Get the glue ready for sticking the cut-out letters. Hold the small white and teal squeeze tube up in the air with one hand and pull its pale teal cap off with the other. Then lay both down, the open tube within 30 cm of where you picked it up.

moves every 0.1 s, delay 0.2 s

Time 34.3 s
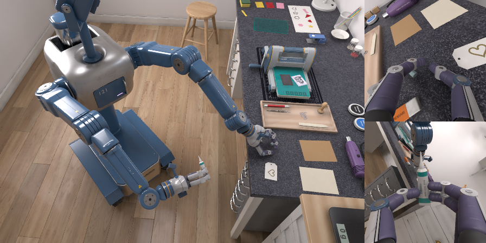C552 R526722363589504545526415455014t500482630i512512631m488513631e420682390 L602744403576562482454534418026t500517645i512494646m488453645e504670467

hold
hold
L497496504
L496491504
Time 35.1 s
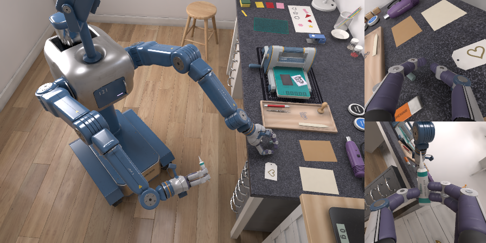C552 R526722363589504545526415455014t500482630i512512631m488513631e420682390 L602741403576563482453534418024t500519646i512495646m488461646e503668468

L476485496492502512500
L474489495491503514500
L472490494490503515500
L472491493490503516500
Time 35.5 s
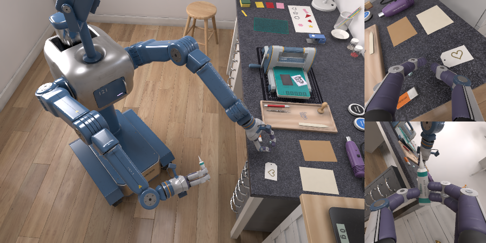C552 R526722363589504545526415455014t500482630i512512631m488513631e420682390 L595733400567570475448520417025t500520646i512495646m488461647e501660471

L472491493490503517500
L473491492490503516500
L472491492490503516500
L472491493490503516500
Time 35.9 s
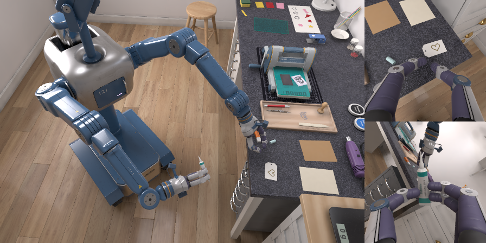C552 R526722363589504545526415455014t500482630i512512631m488513631e420682390 L583729396548579461442495419025t500520646i512495646m488461647e499654476

L472492493490504517500
L472492492490504517500
L472493492490503517500
L472493493490503517500
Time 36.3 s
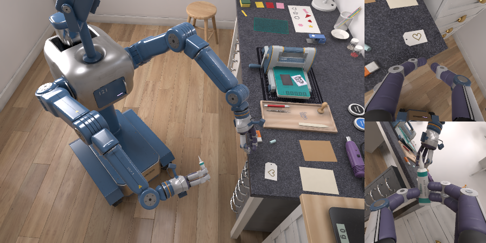C552 R526722363589504545526415455014t500482630i512512631m488513631e420682390 L571726391527581448442470424025t500520646i512495646m488461647e499651479

L472492493490503516500
L472491492490503516500
L472492492490504516500
L473493492490504516500
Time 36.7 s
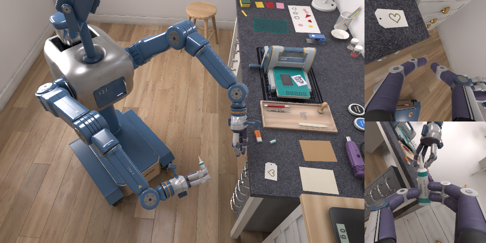C552 R526722363589504545526415455014t500482630i512512631m488513631e420682390 L559723387506576435449446433025t500520646i512495646m488461647e499650481

L473493492490503517500
L472493492490503517500
Ri500494496 L472493493490503516500
L472493493490503515500
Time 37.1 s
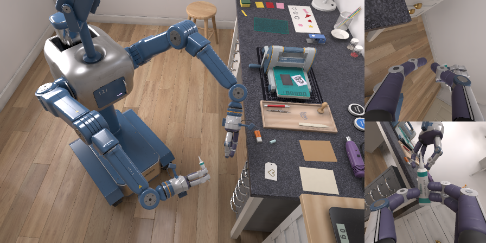C552 R526722363589504545526415455014t500482630i512512631m488513631e420682390 L547720382485565425462426444025t500520646i512495646m488461647e500650482

L476494493491503514500
L480495494492503512500
L484496496494502509500
L489497498496501506500
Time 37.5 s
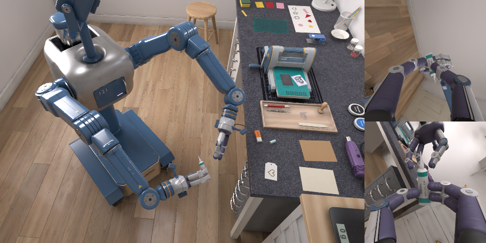C552 R526722363589504545526415455014t500482630i512512630m488513631e420682390 L536717378469548418478412457025t500520646i512495646m488461647e500651481

hold
L498498502
hold
L499499502
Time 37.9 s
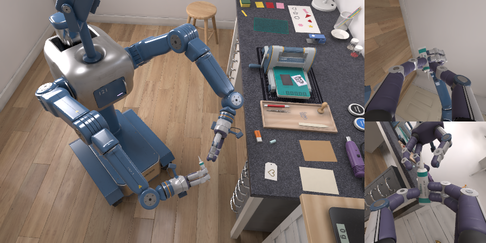C552 R526722363589504545526415455014t500482630i512512630m488513631e420682390 L531716376463540416486408463025t500520646i512495646m488461647e500652479

Lt500502499i500484500m500518500
L498500501
L497500500i500487501
L496500499t500501500
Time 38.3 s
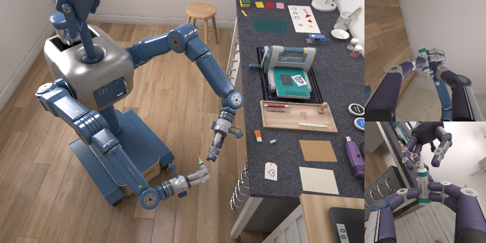C552 R526722363589504545526415455014t500482630i512512630m488513631e420682390 L531716376463540416486408463025t500521646i512488646m488469647e500652479

L495500498
L493501496i500499500
L492502495501500499500
L492502495
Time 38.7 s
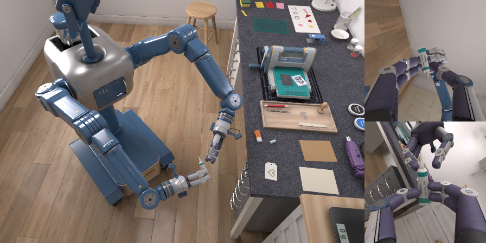C552 R526722363589504545526415455014t500482630i512512630m488513631e420682390 L530716375463540416486408463026t500522645i512480647m488479647e500652478

L492502495
L491502496
L491501496
L493500498
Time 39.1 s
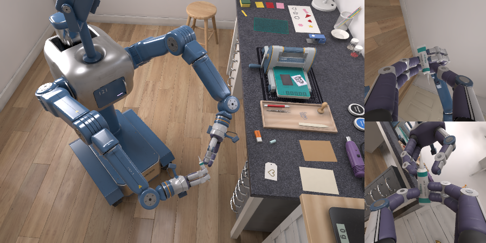C552 R526722363589504545526415455014t500482630i512512630m488513631e420682390 L527718372463541417485409462026t500522645i512479647m488479647e498652476

L495499499
hold
hold
hold
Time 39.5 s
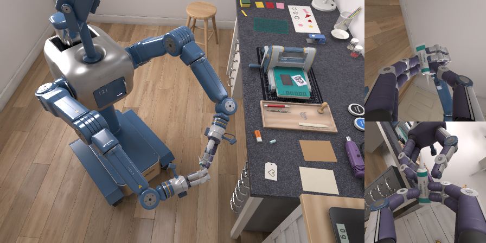C552 R526722363589504545526415455014t500482630i512512630m488513631e420682390 L524718370463541417485409462026t500522645i512479647m488479647e496652474

Lt500495500i500505500m500505500
hold
Lt500495500i500505500m500505500
Lt500495500i500505500m500505500
Lt500495500i500505500m500505500
Lt500495500i500505500m500505500
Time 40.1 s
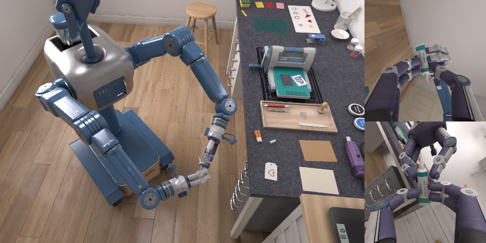C552 R526722363589504545526415455014t500482630i512512630m488513631e420682390 L524718370463541417485409462017t500517645i512483647m488483647e496652474

Lt500501500i500506500m500500499
Lt500501500i500506500m500500499
Li500506500
Lt500497499i500502499m500502499
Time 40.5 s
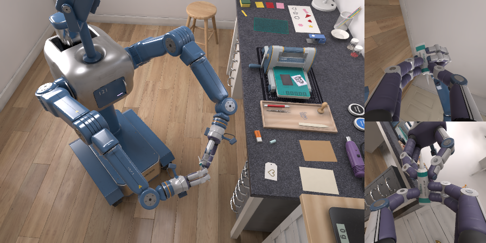C552 R526722363589504545526415455014t500482630i512512630m488513631e420682390 L524718370463541417485409462010t500514646i512489647m488485647e496652474

Lt500493498i500503498m500505499
Li500503498
Lt500495498m500505499
Lt500495498i500502499m500507498
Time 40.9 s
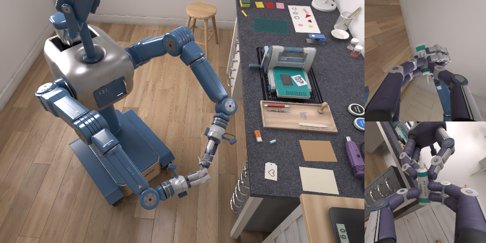C552 R526722363589504545526415455014t500482630i512512630m488513631e420682390 L524718370463541417485409462007t500513645i512494646m488485646e496652474

hold
Lt500495498
Li500501500
hold
Lt500494498i500501500m500508498
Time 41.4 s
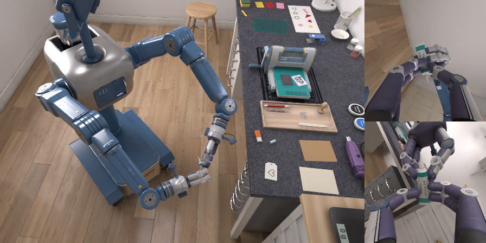C552 R526722363589504545526415455014t500482630i512512630m488513631e420682390 L524718370463541417485409462004t500512645i512496645m488485647e496652474

Rt500504498i500497499m500497499 Li500501499m500508497
Rt500499500i500499500m500499500 Lt500493497i500502499m500509497
Rt500498500i500502500m500502500
Rt500496500i500504500m500505500
Rt500491500i500512500m500512500 Lt500493497
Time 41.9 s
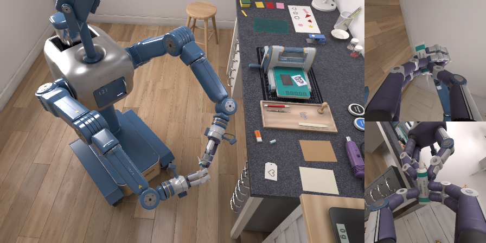C552 R526722363589504545526415455015t500481630i512513631m488513631e420682390 L524718370463541417485409462003t500512645i512498644m488486647e496652474

Rt500488500i500515500m500513500 Lm500510496
Rt500493499i500511500
hold
R495499503t500501500 L500499503
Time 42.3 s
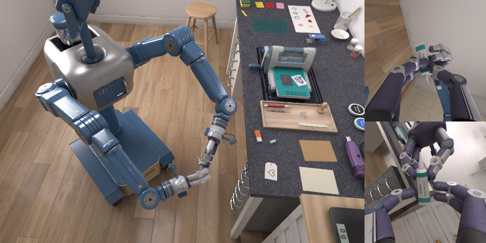C552 R526722363589504545526415455037t500471630i512525631m488525631e420682390 L524718370463541417485409462003t500512645i512499644m488485647e496652474

R492498501t500501500 L503498505
R485498497 L509497509500500499500
R476498492 L515497514501500498500
R470497489 L522497520504498495500
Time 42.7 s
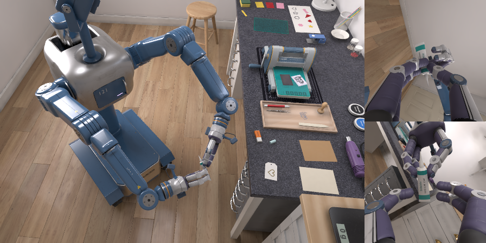C552 R524722362589504545526415455040t500471629i512528631m488528631e419682390 L526718371463541417485409462003t500512645i512499644m488485647e496652475

R468497488 L528498525506497492500
R470497489 L532499529508496489500i500501500m500511496
R478498492 L533502531510495487500t500492497
R487499496 L533503531511494485500t500491496i500502499m500513495
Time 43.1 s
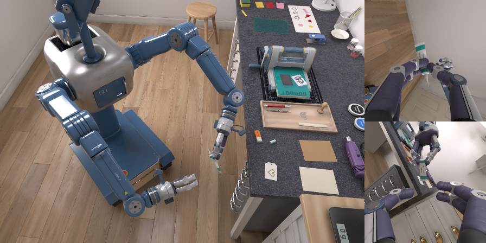C552 R512722356589503545526415455040t500471629i512528631m488528631e413677386 L537718380469549419478413456003t500512645i512499644m488485647e500651481

R494499500 L534503531511494485500t500490496i500503499
R497498502 L534503531511494485500m500514495
L534503532512494484500t500490496i500502499m500514494
L534503532512494484500i500502499
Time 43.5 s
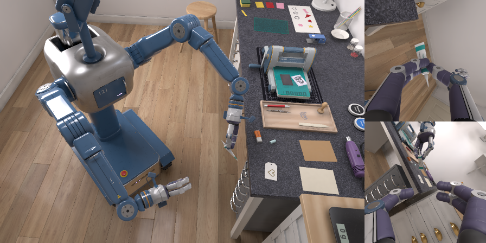C552 R508722354589504545526415455040t500471629i512528631m488528631e410675384 L552720393488566426466427441001t500511645i512500643m488485647e503648490

L533504531511494485500
L533504531512493485500
L533504531512493485500
L534504532512494484500
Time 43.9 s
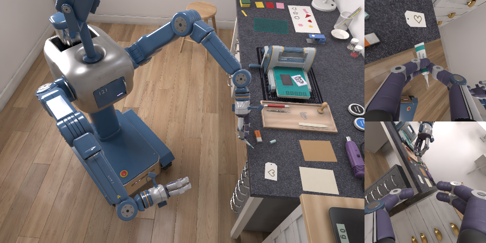C552 R508721354589504545526415455040t500471629i512528631m488528631e410675384 L568722406509577437457447427001t500511645i512501643m488486647e504647497

L534505532512494484500
L533505532512493485500
L532505532512493485500
L532505533512494485500
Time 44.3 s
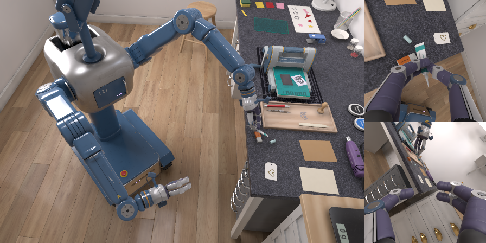C552 R508721354589504545526415455040t500471629i512528631m488528631e410675384 L584724420532582453454470416001t500511645i512501643m488486647e505647501

L533505534512494484500
L533506533512493484500
L532506532512493485500
L530506530511494486500
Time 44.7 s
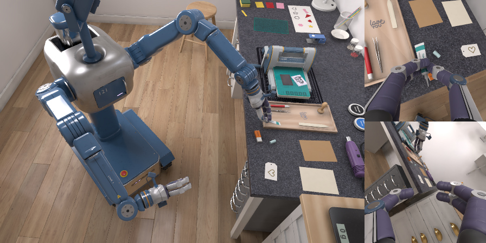C552 R508721354589504545526415455040t500471629i512528631m488528631e410675384 L599727433554579470457495410001t500511645i512501643m488486647e508649503

L526505527510494487500
L520504523509495489500
L513502517506497492500
L506501511503498495500
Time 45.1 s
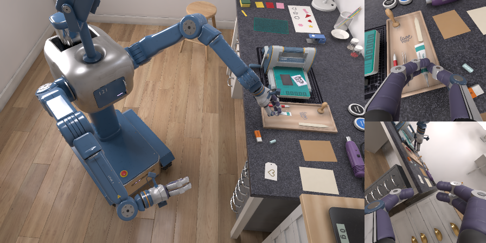C552 R508721354589504545526415455040t500471629i512528631m488528631e410675384 L613729444570570486466516407001t500511645i512501643m488486647e511654503

hold
L497500504501499499500
hold
hold
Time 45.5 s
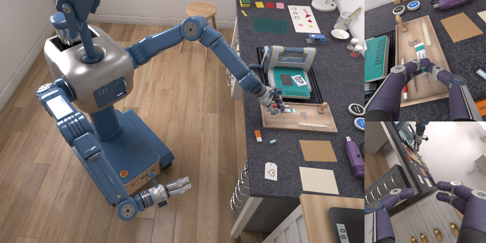C552 R508721354589504545526415455040t500471629i512528631m488528631e410675384 L617729447574567490469521407001t500511645i512501643m488486647e513656502

L497503504500500501500
L498507504500500503500
L498513504501500505500m500515494
L498517503501500506500
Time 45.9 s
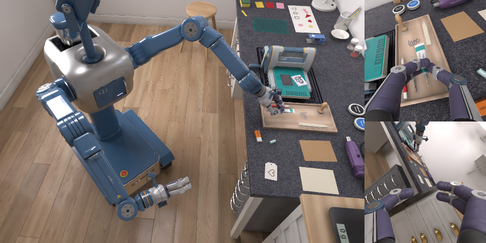C552 R508721354589504545526415455040t500471629i512528631m488528631e410675384 L616731448573567491469521408001t500511645i512501643m488486647e513656502

L497519503500500506500
L497518503500500505500
L497515504500500503500
L497511504
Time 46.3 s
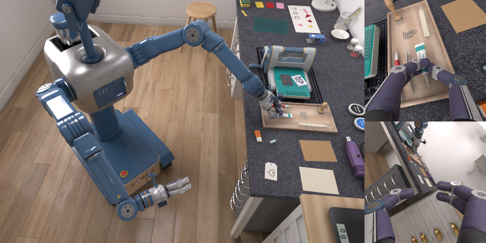C552 R508722354589504545526415455040t500471629i512528631m488528631e410675384 L617738447567574491467519408001t500511645i512501643m488486647e515660499

L497506504500499501500
L496503504
hold
hold
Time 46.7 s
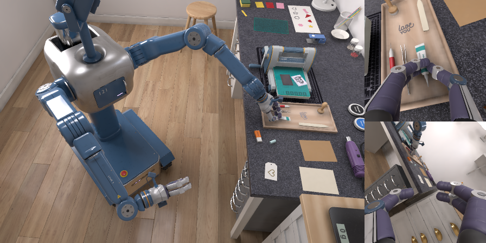C552 R508721354589504545526415455040t500471629i512528631m488528631e410675384 L617743447565575491466518408001t500511645i512501643m488486647e516663498

hold
Lt500493497m500512495
Lt500498499i500501500m500504499
Lt500501500i500499500m500499500
Lt500503500i500496500m500497500
Lt500505500i500494500m500495500
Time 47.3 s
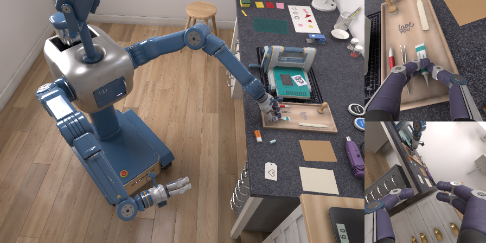C552 R508721354589503545526415455040t500471629i512528631m488528631e410675384 L617743447565575491466518408002t500512645i512501643m488485647e516663498

Lt500512500i500482502m500489499
Lt500511500i500482503m500488500
Lt500506500i500485502
Lt500504501i500492502m500501500
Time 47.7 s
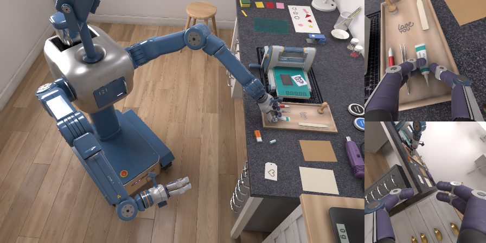C552 R508721354589504545526415455040t500471629i512528631m488528631e410675384 L617743447565576491466518408018t500519645i512490644m488478646e516663497

Li500496501m500505500
hold
L497497503t500503501
L496492504i500499500
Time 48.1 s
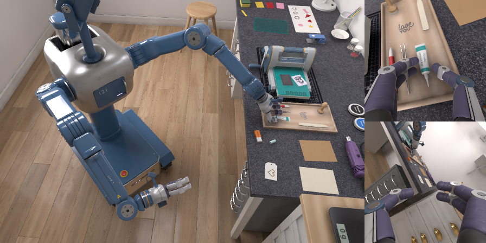C552 R508721354589503545526415455040t500471629i512528631m488528631e410675384 L617743447565576491466518408028t500523645i512479647m488476647e516663498

L493484504500500498500t500501500
L489477505500500497500t500499500
L483469507499501496500t500498500
L478464508498501495500
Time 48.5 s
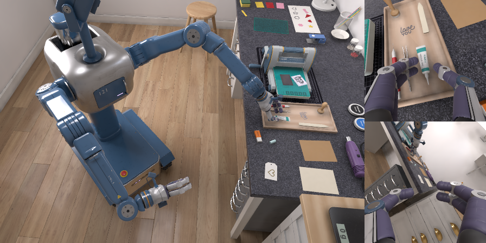C552 R508722354589504545526415455040t500471629i512528631m488528631e410675384 L616739447566575491466519408030t500525646i512478647m488478647e515661499

L476466508498501494500
L477470508498501494500
L482479507498500495500
L489487505499500497500
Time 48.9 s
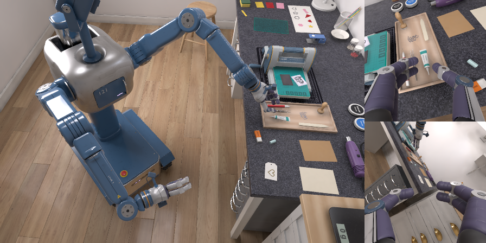C552 R508721354589503545526415455040t500471629i512528631m488528631e410675384 L607724449572569487466519408028t500523646i512478647m488478647e510650509

L494494503
hold
hold
hold
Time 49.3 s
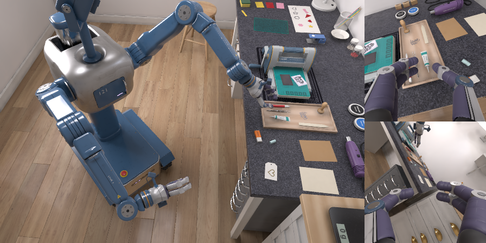C552 R508721354589504545526415455040t500471629i512528631m488528631e410675384 L604719450574566486466519408028t500523646i512478647m488478647e507646514

hold
hold
hold
hold
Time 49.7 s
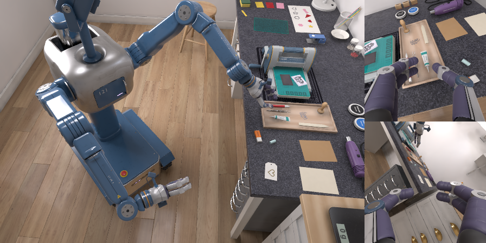C552 R508721354589504545526415455040t500471629i512528631m488528631e410675384 L604719450574566486466519408028t500523646i512478647m488478647e507646514

hold
hold
hold
hold
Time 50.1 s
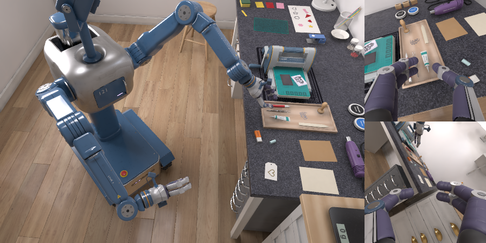C552 R508721354589504545526415455040t500471629i512528631m488528631e410675384 L604719450574566486466519408028t500523646i512478647m488478647e507646514

done
